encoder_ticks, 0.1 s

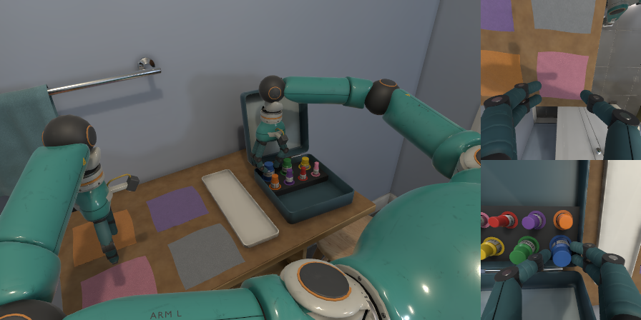R joints 127 50 -73 83 101 -94 -20, 575 -65 70, -2 6 -100, 14 99 5, 31, tips 0 -24 146, 12 23 147, -12 23 146. L joints 119 104 -65 101 -73 104 -157, 472 419 140, 0 1 -100, -99 11 0, 59, tips 0 39 145, 12 -38 147, -12 -38 146. Torso joints 268. Camera -40 427 593, 71 -45 -54, -56 -83 -5
3497,2619,1215,2993,3192,975,1825,31,0,-24,146,12,23,147,-12,23,146,3406,3231,1304,3202,1216,3234,258,59,0,39,145,12,-38,147,-12,-38,146,268

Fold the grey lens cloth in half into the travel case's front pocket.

3503,2619,1219,2989,3196,967,1824,31,0,-25,146,12,23,146,-12,24,146,3406,3229,1305,3209,1218,3232,267,53,0,34,145,12,-33,147,-12,-33,146,268
